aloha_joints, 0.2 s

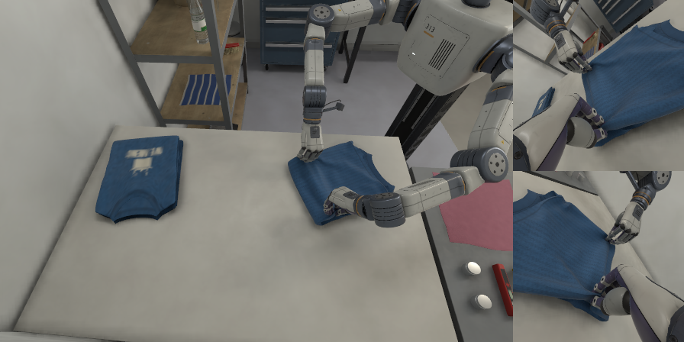R joints 88 17 -104 74 92 -38 -17, 639 33 861, 17 -6 -98, 33 94 0, 0, tips 16 42 125, 22 57 127, 2 52 127, -12 48 122, -28 49 109. L joints 67 31 -50 46 93 -83 -90, 684 256 861, 17 -1 -99, 5 100 0, 0, tips 14 -37 125, 22 -51 126, 2 -51 127, -12 -47 122, -28 -49 109. Torso joints 649. Base. Camera 1064 439 1641, -24 -48 -84, -88 48 -2
[1.163, 0.534, -0.874, 0.805, 1.628, -1.450, -1.571, 0.00, 0.014, -0.037, 0.125, 0.022, -0.051, 0.126, 0.002, -0.051, 0.127, -0.012, -0.047, 0.122, -0.028, -0.049, 0.109, 1.536, 0.304, -1.809, 1.300, 1.611, -0.655, -0.301, 0.00, 0.016, 0.042, 0.125, 0.022, 0.057, 0.127, 0.002, 0.052, 0.127, -0.012, 0.048, 0.122, -0.028, 0.049, 0.109, 0.649, 0.000, 0.000, 0.000]

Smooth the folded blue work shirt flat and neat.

[1.159, 0.531, -0.873, 0.799, 1.627, -1.447, -1.576, 0.00, 0.020, -0.081, 0.101, 0.018, -0.026, 0.113, 0.006, -0.035, 0.118, -0.012, -0.048, 0.122, -0.028, -0.049, 0.109, 1.530, 0.302, -1.809, 1.296, 1.607, -0.652, -0.302, 0.00, 0.021, 0.083, 0.101, 0.019, 0.032, 0.115, 0.005, 0.037, 0.119, -0.012, 0.047, 0.122, -0.028, 0.049, 0.109, 0.649, 0.000, 0.000, 0.000]
